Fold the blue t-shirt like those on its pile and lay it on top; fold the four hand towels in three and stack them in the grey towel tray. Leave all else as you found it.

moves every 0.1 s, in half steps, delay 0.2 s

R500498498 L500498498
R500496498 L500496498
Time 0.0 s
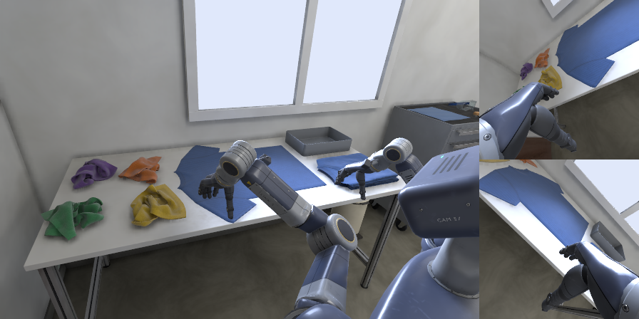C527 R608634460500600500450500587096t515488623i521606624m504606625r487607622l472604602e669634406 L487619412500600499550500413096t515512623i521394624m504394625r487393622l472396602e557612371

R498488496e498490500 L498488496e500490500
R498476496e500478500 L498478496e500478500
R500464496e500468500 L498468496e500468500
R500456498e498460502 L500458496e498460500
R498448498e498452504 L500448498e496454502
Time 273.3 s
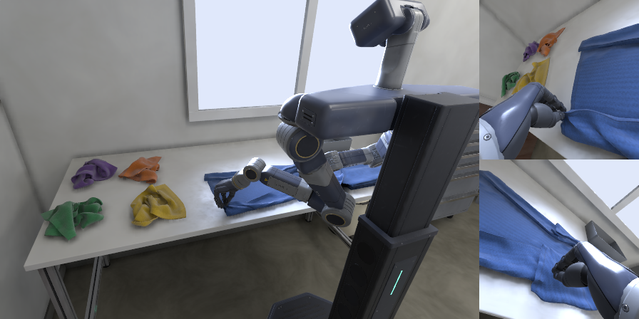C527 R574654497496599514476486596000t513543624i521550626m504550626r488551622l473553609e649617502 L489660468495600503586506449000t513456624i522447626m501449625r488453622l472451610e581628419

Rt501502499i500501500m499500500
Rt501501499
hold
R500500498i501502500m501500500
Rt502503499
hold
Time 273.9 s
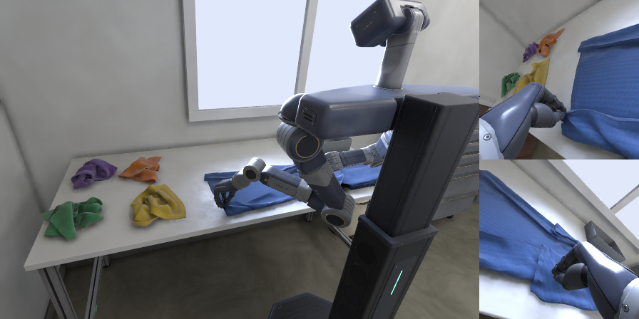C527 R574654497496599515476485596000t512542623i521548625m503550625r488551622l473553609e649618502 L489660468495600503586506449000t513456624i522447626m501449625r488453622l472451610e581628420

R500500498
Rm500499499
Rt501503499
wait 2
R500500496500494500500t501501499i502505501m500501500r500502500l499502500e504488510 L500500500
R502500496500486498500t501491500i502513502m500509501r499509500l498509501e510480516 L498500504500502502500
R504498496500478496500t501481501i502521502m500515501r500517501l500518500 L498500506500504502500
R504498494500470496500t501479501i500522502m500517500r500518500 L498500508502504500500
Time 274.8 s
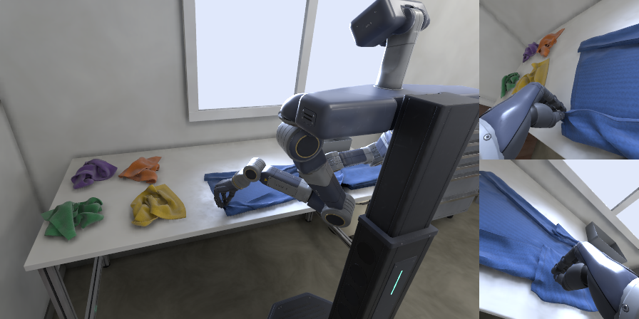C527 R574655497496599514471485595000t513540623i523551626m504553625r487554622l471556610e650615504 L489660468495600503586506449000t513456624i522447626m501449625r488453622l472451610e581628419

R504498492500466496500t500487500i499512498m500513499 L498500508502504500500
R504500492500464496500t500495500i498507498l501506499 L498500508502506502500
R504500492500464496500t501499500m500503500r500502500 L498498508502506502500
R504500492500464494500 L498498508500506502500
R504498492500464494500e522446526 L498500508500506502500
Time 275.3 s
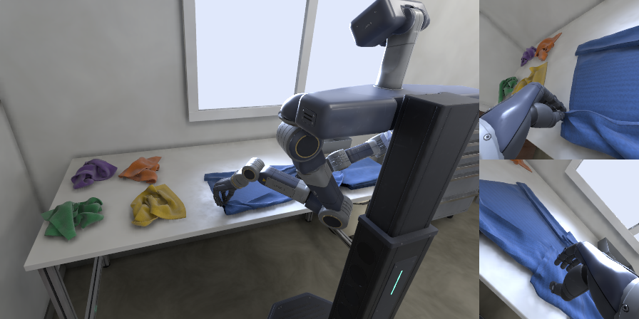C527 R575655496496599513442487581036t514521624i522572626m504572625r487572622l473574609e658605510 L488660471494600504583508445000t513456624i522447626m501449625r488453622l472451610e579629419

R504498494500464496500e522442524 L498500508502506500500
R504498494500464496500t501501500i499499500 L498500508502506500500
R504500494500464494500 L498500508502506502500e494502502
R502500494500464494500 L498500508502506502500e496502502
R502500494500464496500 L498500508e492504500
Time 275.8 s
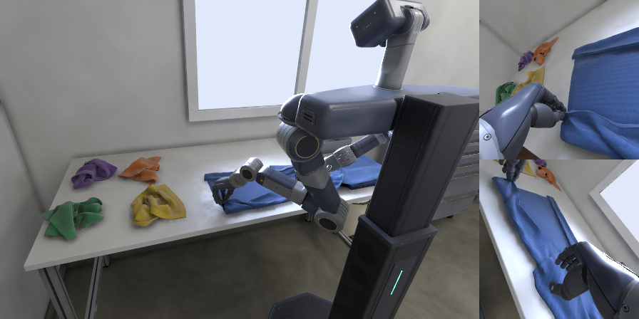C527 R576655494497599512418491556036t515521624i521572626m504572625r487572622l473575609e664590516 L488660474493600505580509440000t513456624i522447626m501449625r488453622l472451610e576631418

R504500494500464496500 L498498508500504500500e488506498
R504500494500464496500 L498498508500506502500
R504500494502464496500 L498500508502506502500
R504502494504464498500 L498502508502506500500
R504504494506464498500 L496504506500506500500
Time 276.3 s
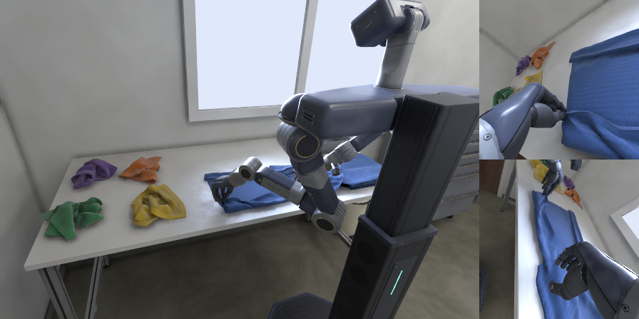C527 R577655493497599512403494524035t515522624i521572626m504572625r487572622l473575609e665575519 L487660477492599506577510437000t513456624i522447626m501449625r488453622l472451610e574632418

R504504494506464498500 L496504506500506500500
R502506494506464498500 L498506508500506500500
R502508494506464498500 L498506508500506500500
R504512496506464498500 L498506508500506500500
R502514496506466498500 L498508508500506500500
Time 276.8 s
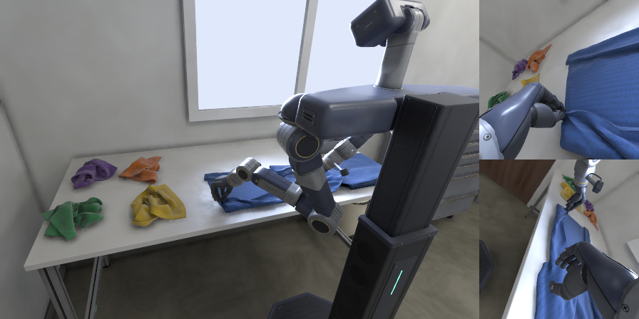C527 R577657492494598516401496490035t515522624i521572626m504572625r487572622l473575609e662564521 L486661479492599507573510432000t513456624i522447626m501449625r488453622l472451610e570634417

R500518498504474498500 L498510508502506500500
R500522498502484498500 L498510506502506500500
R502526498 L500508504500504500500
R502524496500498500500 L500506502500504500500
R502514498 L500504500
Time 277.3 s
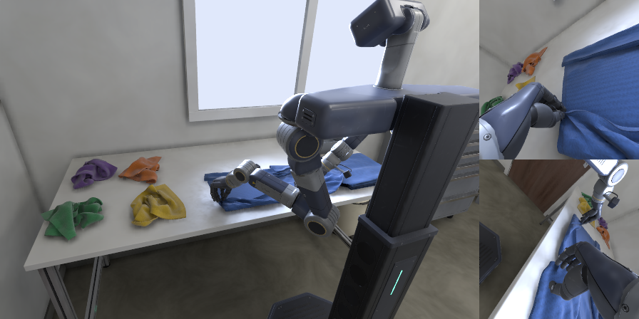C527 R577662492493598518405498469035t515522624i521572626m504572625r487572622l473575609e657562522 L486664482493599507569510429000t513456624i522447626m501449625r488453622l472451610e568635416

R500504498
hold
hold
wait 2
R500498500
hold
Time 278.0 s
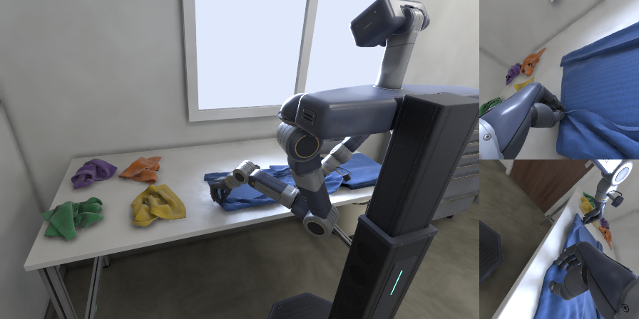C527 R578664492492598518405498469035t515522624i521572626m504572625r487572622l473575609e657564522 L486665482493599507569510428000t513456624i522447626m501449625r488453622l472451610e568635416

hold
hold
R500502500 L496500500
R502504500 L490500500
R502506500 L486498500
R502506500 L486498502
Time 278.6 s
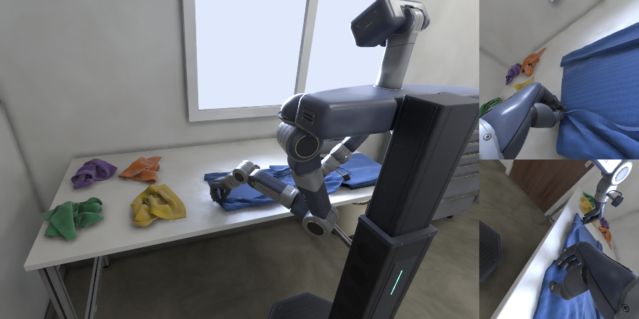C527 R578665492492598518405498469035t515522624i521572626m504572625r487572622l473575609e657565522 L485665482493599507569510428000t513456624i522447626m501449625r488453622l472451610e566636416

R502504500 L488500502
R502504498 L490502498
L494500498
R500500498
L500500498
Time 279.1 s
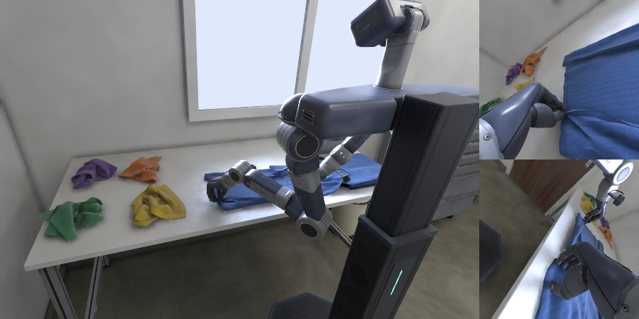C527 R578666492492598518405498469035t515522624i521572626m504572625r487572622l473575609e658566522 L482665483493599507569510428000t513456624i522447626m501449625r488453622l472451610e562637415

hold
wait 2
R500502498
R500504500
R500504500
R500504500
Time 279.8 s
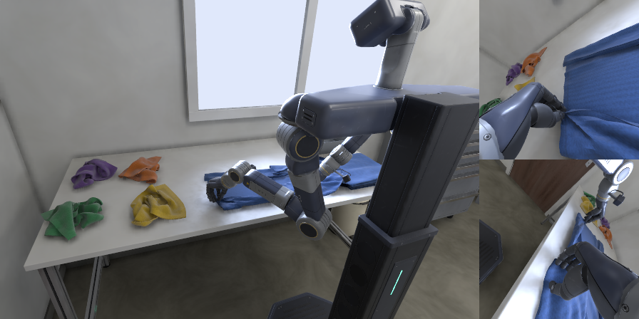C527 R578666492492598518405498469035t515522624i521572626m504572625r487572622l473575609e658566522 L482665482493599507569510428000t513456624i522447626m501449625r488453622l472451610e562637415

hold
Rt500500501
R500506500i501501500
hold
R502504500t500501500
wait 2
